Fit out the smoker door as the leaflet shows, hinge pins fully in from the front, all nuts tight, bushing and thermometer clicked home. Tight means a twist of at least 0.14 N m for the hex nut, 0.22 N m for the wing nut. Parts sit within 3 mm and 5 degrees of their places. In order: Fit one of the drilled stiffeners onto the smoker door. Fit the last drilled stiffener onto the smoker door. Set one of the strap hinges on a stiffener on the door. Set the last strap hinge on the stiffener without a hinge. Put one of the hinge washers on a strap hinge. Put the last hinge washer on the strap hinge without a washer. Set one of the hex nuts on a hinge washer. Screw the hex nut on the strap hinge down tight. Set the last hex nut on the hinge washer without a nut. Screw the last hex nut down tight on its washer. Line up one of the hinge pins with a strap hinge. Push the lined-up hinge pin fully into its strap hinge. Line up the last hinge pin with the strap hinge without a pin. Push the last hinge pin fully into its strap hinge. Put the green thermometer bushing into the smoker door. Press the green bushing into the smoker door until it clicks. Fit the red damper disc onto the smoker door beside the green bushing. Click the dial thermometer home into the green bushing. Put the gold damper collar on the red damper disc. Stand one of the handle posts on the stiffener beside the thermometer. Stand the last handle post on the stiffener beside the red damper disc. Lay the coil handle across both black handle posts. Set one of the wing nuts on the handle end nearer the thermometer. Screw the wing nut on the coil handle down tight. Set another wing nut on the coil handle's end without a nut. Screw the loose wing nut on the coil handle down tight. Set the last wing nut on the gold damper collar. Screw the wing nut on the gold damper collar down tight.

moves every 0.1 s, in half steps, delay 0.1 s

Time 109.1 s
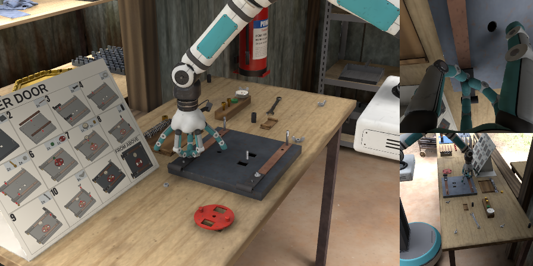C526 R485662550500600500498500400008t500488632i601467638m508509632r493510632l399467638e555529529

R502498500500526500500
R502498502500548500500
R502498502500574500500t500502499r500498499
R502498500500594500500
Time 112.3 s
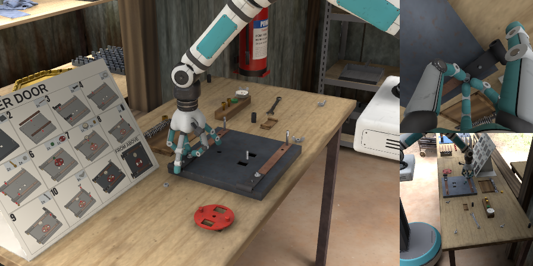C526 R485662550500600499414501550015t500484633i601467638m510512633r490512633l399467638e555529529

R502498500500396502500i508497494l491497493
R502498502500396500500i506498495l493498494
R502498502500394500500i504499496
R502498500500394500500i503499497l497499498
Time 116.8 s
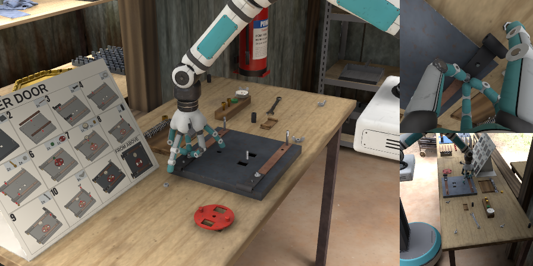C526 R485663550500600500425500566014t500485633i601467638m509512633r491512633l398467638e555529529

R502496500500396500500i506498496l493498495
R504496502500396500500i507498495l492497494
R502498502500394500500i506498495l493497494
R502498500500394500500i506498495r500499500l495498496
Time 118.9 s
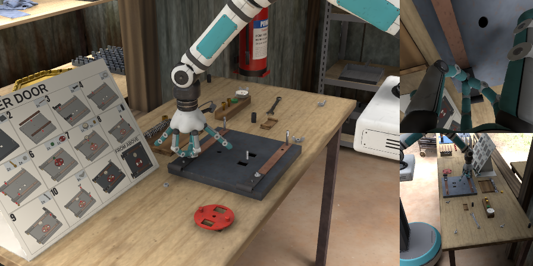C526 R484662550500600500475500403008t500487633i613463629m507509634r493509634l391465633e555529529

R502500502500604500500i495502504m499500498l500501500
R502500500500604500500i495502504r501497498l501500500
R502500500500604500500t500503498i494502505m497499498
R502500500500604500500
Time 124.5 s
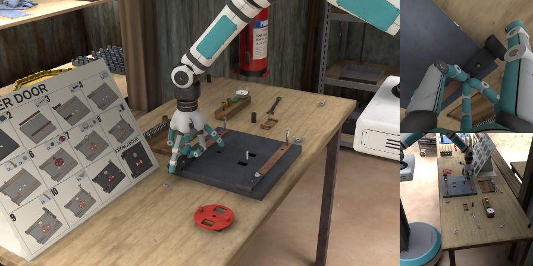C526 R484663550500600500435501576009t500488633i602467638m508510632r493510633l397467638e555529529

R504498500500604500500
R504498500500588500500
R502498500500548500500
hold
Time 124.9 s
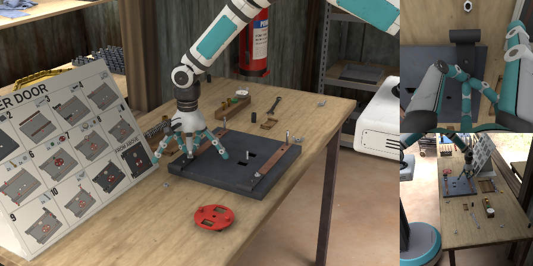C526 R484663550500600500497500600009t500488633i602467638m508510632r493510633l398467638e555529529

hold
Rt500502499
R504498500500492502500t500501500m499500500r500499500
R504498500500474502500t500499500m501500500r500501500
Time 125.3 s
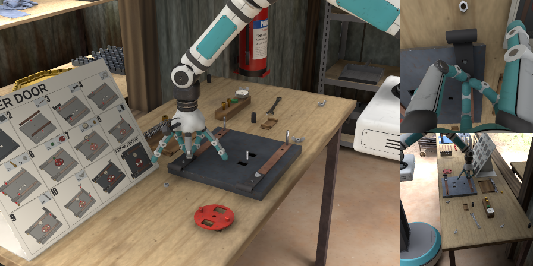C526 R484663550500600500498500600009t500488633i602467638m508510632r493510633l398467638e555529529

R502498500500452500500m501501500
R502498502500426500500t500498500r499501500
R502498500500406500500t500498500m501501500r499501500
R504498500500396500500t500497500m501502500r498502500
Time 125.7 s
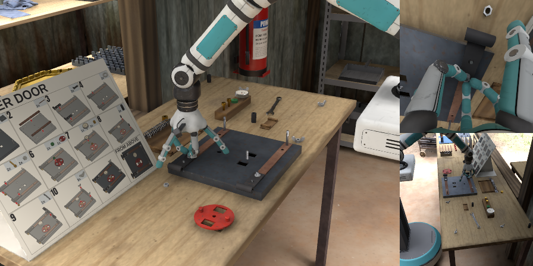C526 R484663550500600500456500590011t500487633i602467638m509511633r492511633l398467638e555529529

R502498500500394500500i505498496l495498496
R502498502500396500500i507498494l493497494
R502498500500396500500i508497494l492497493
R504498500500396500500i506498495l494498495
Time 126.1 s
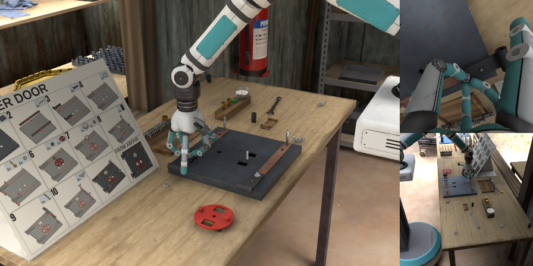C526 R484663550500600500405500532016t500484633i607465634m510513633r490513633l393465634e555529529

R504498500500396502500i504499497l496499497
R502498500500396502500l497499498
R502498500500396500500i502499497
R502498500500396500500i502499498
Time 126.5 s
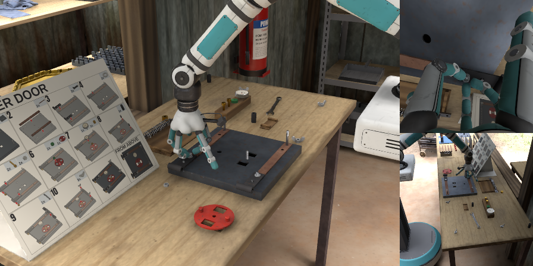C526 R484663550500600500410500456016t500484633i611464631m510513633r490513633l387463629e555529529

R502498500500396500500
R504498502500396500500i503499497
R504498500500396500500i501500499
R502498500500412500500
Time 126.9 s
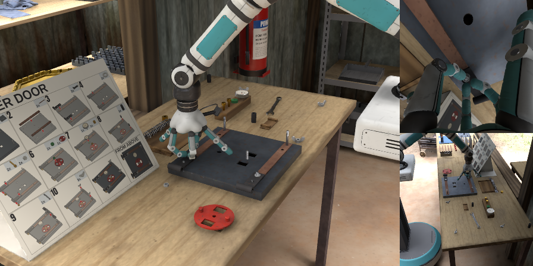C526 R485663550500600500467500405016t500484633i613463629m510513633r490513633l388463630e555529529

R502498500500452500500i501500499
Ri502499498
R504498500500498502500
hold
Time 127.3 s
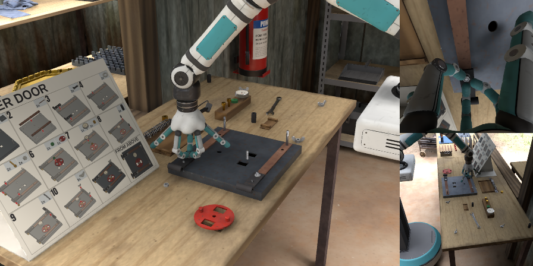C526 R484663550500600500498500400016t500484633i612464630m510513633r490513633l388463630e555529529

Ri501500499
R502496502500502500500t500503500m498498500r502497500
R502496502500504500500t500505500m497496500r503496500
R502498500500512500500t500505500m497496500r504496500
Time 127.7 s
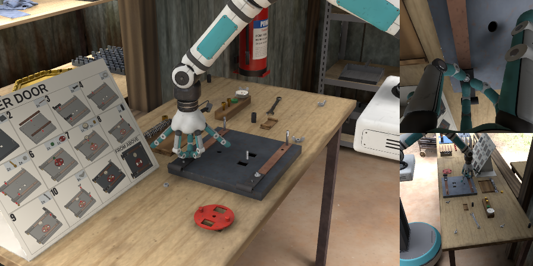C526 R485663550500600500498500400013t500486633i612464630m509512633r491512633l388463630e555529529

R502498500500532500500t500505500m497496500r504495500
R502498498500556500500t500500499m497496499r501499499
R504500498500582500500t500503497i501500499m498498498r501497497
R504502500500598500500i498500501l503501502
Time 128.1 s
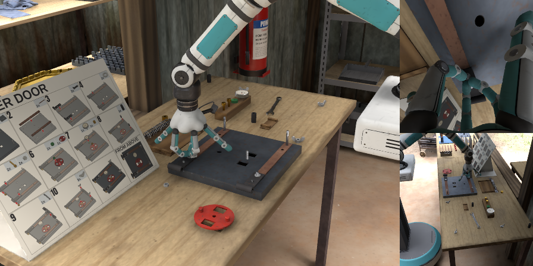C526 R484663550500600500467500406008t500487634i611464631m507509634r493509634l388463630e555529529

R502500500500604500500i497501502m499500498l504501504
R502500500498604500500i497501502r502498498l504501504
R502500500498604500500m499499498
R502500500500604500500
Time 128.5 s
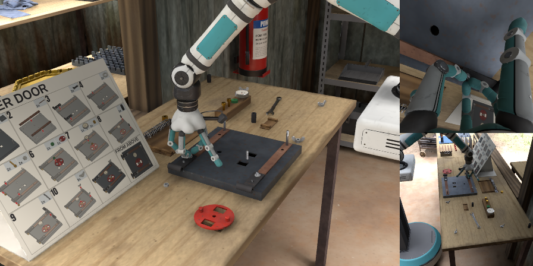C526 R484663550500600499410500456008t500487633i604466637m507509633r493510633l392465634e555529529

R502500500500604500500
R502498500500604500500i503499497l500501500
R502498500500604500500
R502498500500604500500
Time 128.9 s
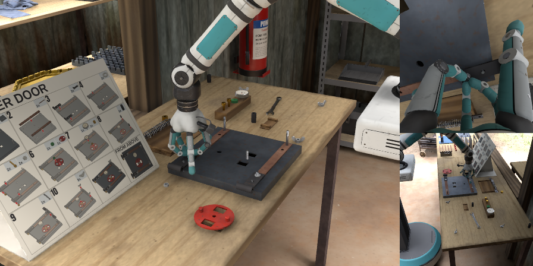C526 R484663551500600500405500532008t500487633i603467638m508509632r493510633l395466636e555529530

R502498500500606500500
R502500500500606500500
R502500500500604500500
R502498500500604500500
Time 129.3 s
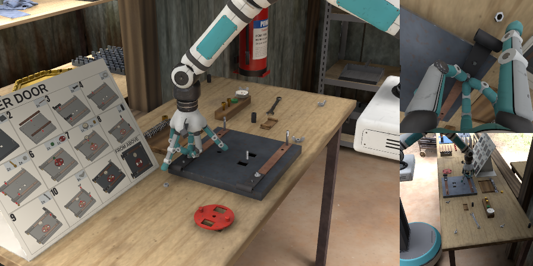C526 R484663550500600500456500590008t500488633i602467638m507509632r493510633l397467638e555529529

R502498500500578500500
R502498500500536500500
hold
hold
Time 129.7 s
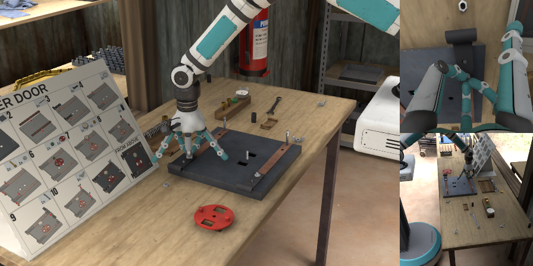C526 R484663550501600500500500600008t500488633i602467639m507510632r493510633l397467638e555529529

R502498500500496502500t500502499i503499498m499499499r501498499l498499498
R502498500500492502500t500501500i501500499m500499500r500499500l499500499
R502498500500474500500t500499500i501500500m500501500r500501500l499500500
R504500500500452500500m501501500r500501500
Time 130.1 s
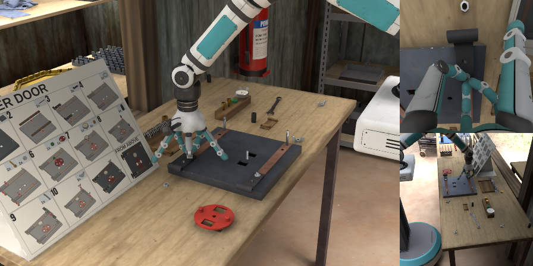C526 R484663550500600500494500600009t500488633i603467638m507509632r492510634l399468639e555529529

R504500500500426500500t500498500i499500501r499502500
R504498500500406500500t500498500i499500501m501502500
R502498500500396500500t500497500m502503500r498503500
R502498500500396500500i505498496m501502500l496498497
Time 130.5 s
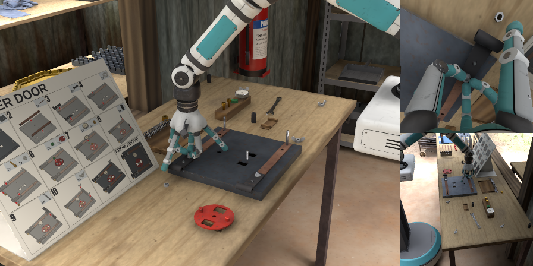C526 R485663550500600500439500580012t500486633i602467639m508511632r492512633l397467637e555529529

R502498500500396500500i508497493r499501499l493497494
R502498500500396502500l493497494
R504498500500396502500i507498494l495498495
R504496502500396500500i507498494
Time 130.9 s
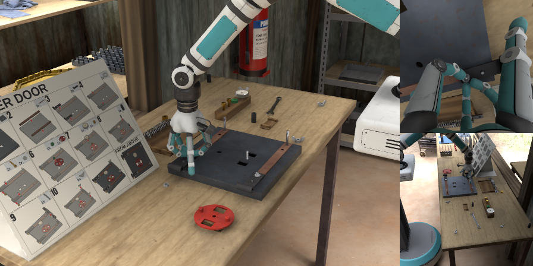C526 R484663550500600500401500514016t500484633i606466635m509513632r491513633l391465633e555529529

R502496502500394500500i507498494l497499497
R502498500500394500500i504499496l496499496
R502498500500396500500l497499498
R502498500500396500500l496499496
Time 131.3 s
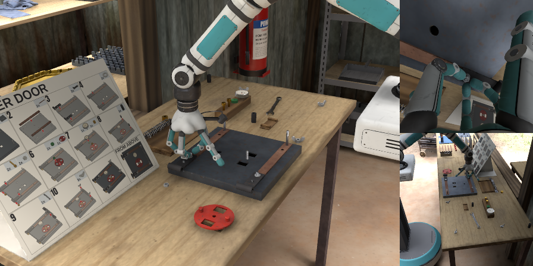C526 R485663550500600500421500439016t500484633i612464630m509513632r491513633l390465632e555529529

R502498500500396500500i503499497l497499497
R504498500500396500500i502499497
R504498500500412500500i504498496
R504498500500452500500i503499497
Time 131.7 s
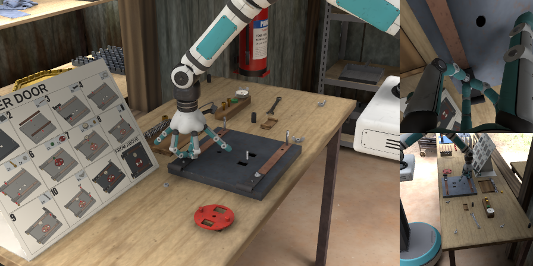C526 R484663550500600500485500401016t500484633i610464631m509513632r491513633l387464629e555529529

hold
Ri501500499
R502498500500500502500
hold
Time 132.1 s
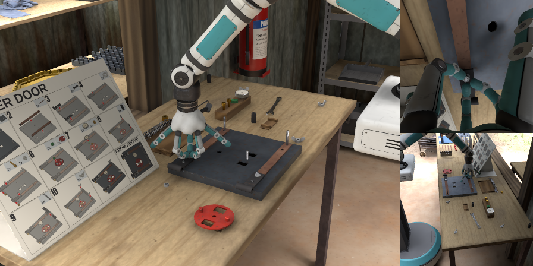C526 R485663550500600500498500400016t500484633i613463629m509513632r491513633l387463629e555529529

hold
R502498502500502500500t500503499m498498500r502498500
R502498502500508500500t500506499m497496500r503496500
R502498500500526500500
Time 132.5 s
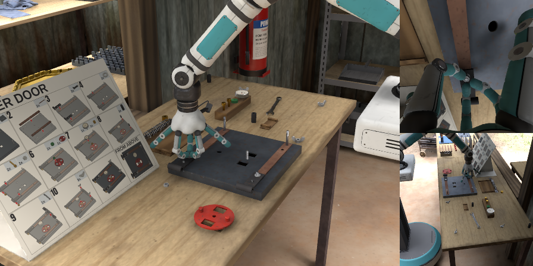C526 R484663550500600500497500400014t500485633i613463629m509512633r491512633l387463629e555529529

R504498500500548500500t500505500m497496500r503496500
R504498500500574500500t500499500m499500500r503496500
R502500500500594500500t500502498i499500501m498499498r501498498l501500501
R502500500500604500500i496501504m498498497l505501504
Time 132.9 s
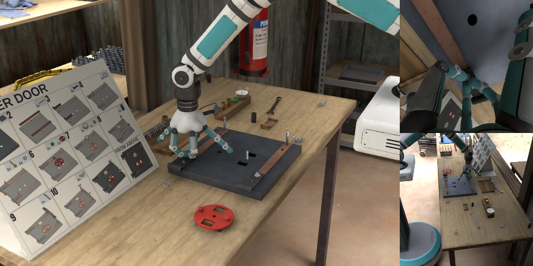C526 R484663550500600500456500410008t500488633i613463629m508510634r493510634l387463629e555529529

R504500500500606500500t500503498i495502505l506502505
R504500500500604500500l506502505
R504498500498604500500i497501503l506502505
R504498500498604500500
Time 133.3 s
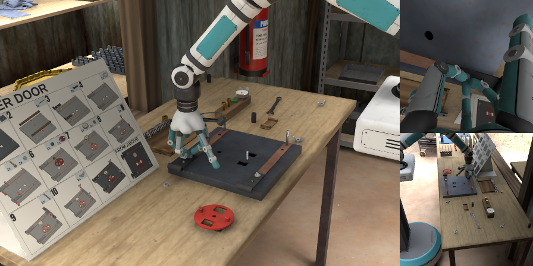C526 R484663550500600500405500468009t500488633i609465633m507510633r493510633l393465634e555529529

R502498500500604500500i498500501l504501503
R502498500500604500500
R504498500500604500500i499500501r502498498l502501501
R504498500500606500500i496501503
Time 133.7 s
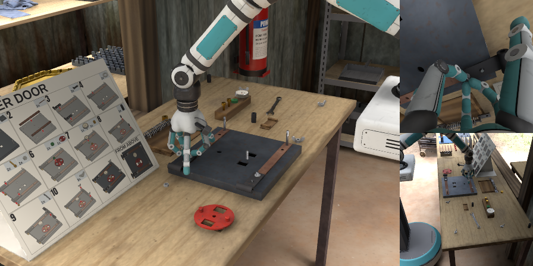C526 R484663550500600499410500544009t500488633i606465635m507510633r492510633l397466637e555529530

R502498500500606500500
R502498500500604500500i499500501
R502498500500604500500i499500500
R502498500500588500500
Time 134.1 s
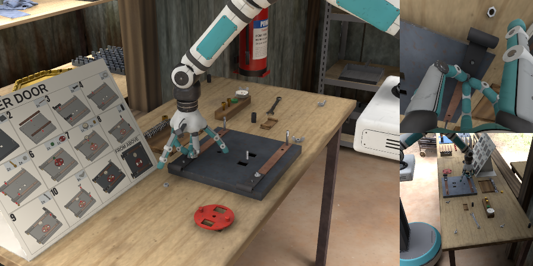C526 R484663550500600500468500595009t500488633i604466637m508510633r493511633l398467638e555529530

R504498500500548500500i500500499
Ri499501501
hold
hold
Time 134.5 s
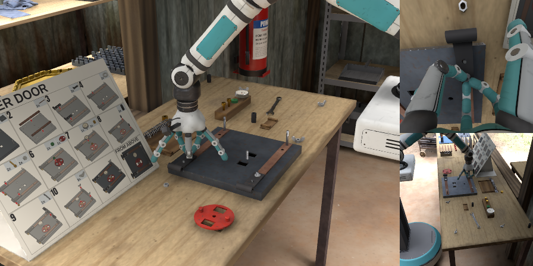C526 R484663550500600500499500600009t500488633i603466637m508510633r493511633l398467638e555529530

Rt500501499i499500500m499499499r501498499
R502498500500492500500t500501500i501499499m499500500r500499500
R502498500500474500500t500499500m500501500r500501500
R502498500500452502500m501501500r499501500
R502498500500426502500t500497500i502500499m501501500r499502500l499500499
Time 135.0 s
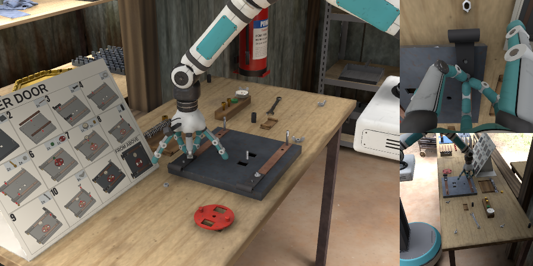C526 R484663550500600500490500599009t500488633i603466637m508510633r492510633l398467638e555529529

R502498500500406500500t500496500i503499498m502502500r498503500l497499498
R502498500500398500500t500497500i504499497r499502500l495498496
R502498500500396500500i505498495l494498495
R504498502500394500500i506498495l494498495
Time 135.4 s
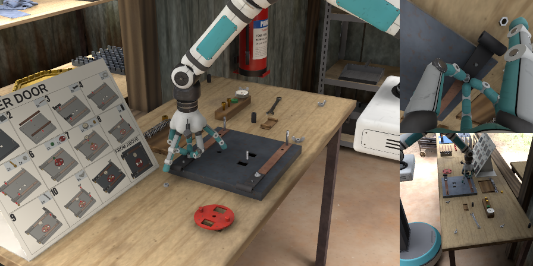C526 R484663550500600500432500573015t500484633i606465635m509512633r491513633l396466636e555529529

R504498500500394500500l494498495
R504498500500396500500i504499497
R502498500500396502500
R502498500500396502500l498499499
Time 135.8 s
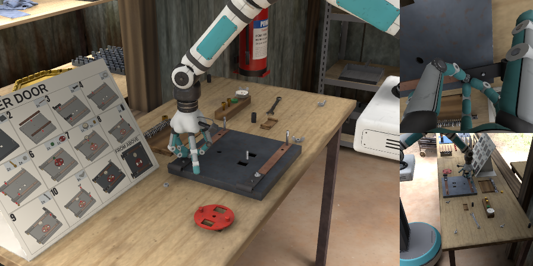C526 R485663550500600500400500503016t500484633i612463630m510513633r491513633l389464630e555529529

R502498500500396500500
R502496500500396500500
R502498500500396500500
R504498502500396500500
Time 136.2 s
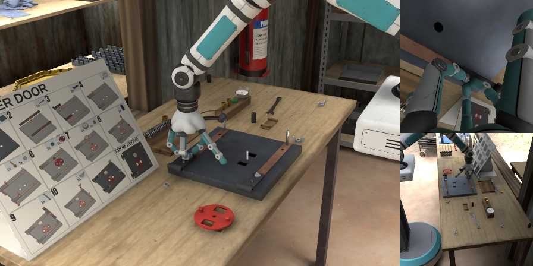C526 R484663550500600499427500432016t500484633i613463629m510513633r491513633l387463629e555529529

R502498502500396500500
R502498500500412500500
R504498500500452500500
R504498500
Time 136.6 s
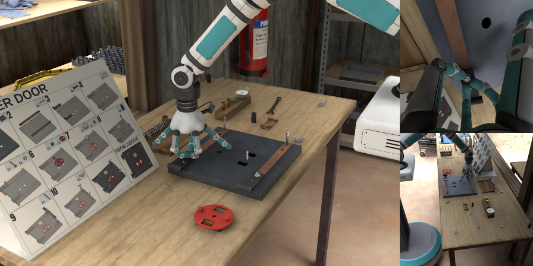C526 R484663550500600500492500400016t500484633i613463629m510513633r491513633l387463629e555529529

R502498500500498502500
R502498500
hold
R502498500500502500500t500503500m498498500r502497500
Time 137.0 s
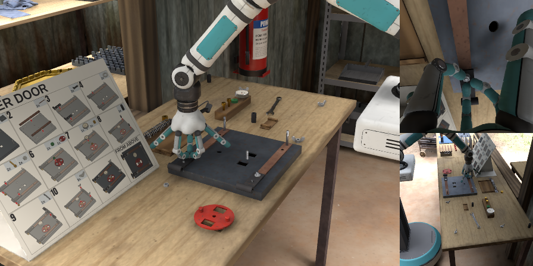C526 R484663550500600500499500400016t500484633i613463629m510513633r491513633l387463629e555529529

R502498500500504500500t500505500m496496500r503495500
R504498500500512500500t500505500
R504496500500532500500t500505500m496495500r503495500
R504498500500556500500t500501499m499498499r501499499
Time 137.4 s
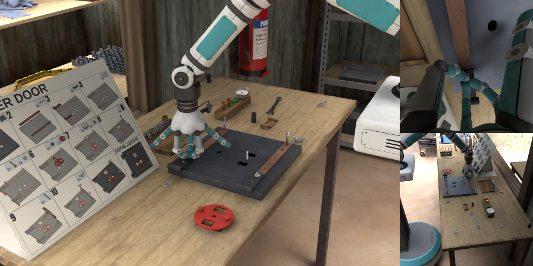C526 R484663550500600500494500400009t500487633i613463629m508510634r493510633l387463629e555529529

R502500500500582500500t500503497i498501501m498498497r502498497l502501502
R502502500500598500500i497501503l504501503
R504500500500604500500i496501504l505502504
R504500500500604500500i494502505l505502504
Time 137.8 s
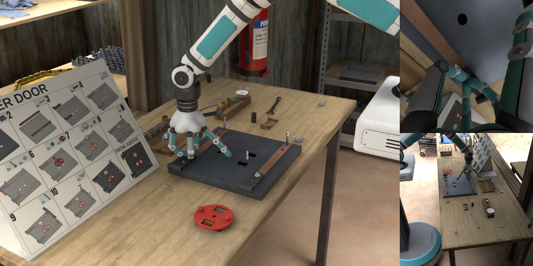C526 R484663550500600500442500419008t500487633i611464631m508510633r493509633l389464631e555529529

R502500500500604500500i496501503l506502505
R502498500500604500500i497501502
R502498500500604500500i497501502l505501503
R502498500500604500500i496501503l503501502
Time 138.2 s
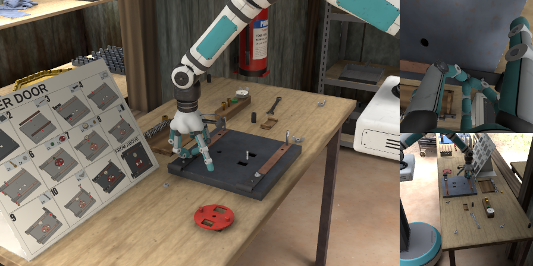C526 R484663550500600500401500483008t500488633i606466635m508510633r493510633l395466636e555529529

R502498500500606500500
R502498500500606502500
R502498500500604502500
R502498500500604500500
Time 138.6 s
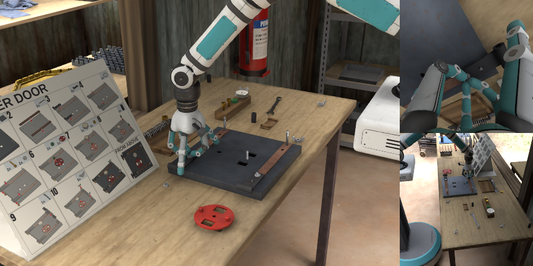C526 R484663550500600500419500558008t500488633i602467638m507510633r493510633l398467638e555529529

R502498500500604500500
R502498500500604500500
R504498500500578500500
R504498500500536500500
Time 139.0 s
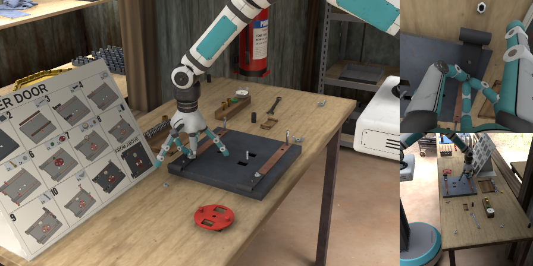C526 R484663550500600500483500599008t500488633i602467638m507510633r493510633l398467638e555529529

hold
hold
hold
Rr501497498
R502498500500498502500t500501499m499499499r500499499
